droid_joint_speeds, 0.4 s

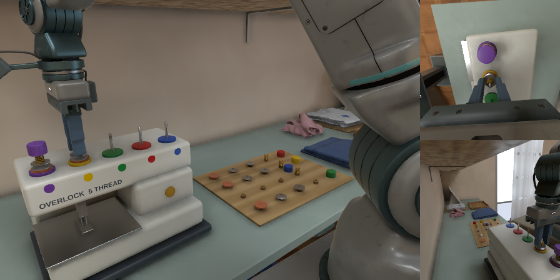R joints -49 26 -23 97 12 59 107, 495 269 238, 0 1 -100, 100 8 0, 24. Torso joints 537. Base. Camera -44 329 418, 79 -51 -34, -55 -83 -2

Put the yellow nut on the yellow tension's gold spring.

[0.01, -0.13, -0.03, -0.09, -0.06, 0.21, 0.01, 0.79, 0.000, 0.000, 0.000, 0.000]
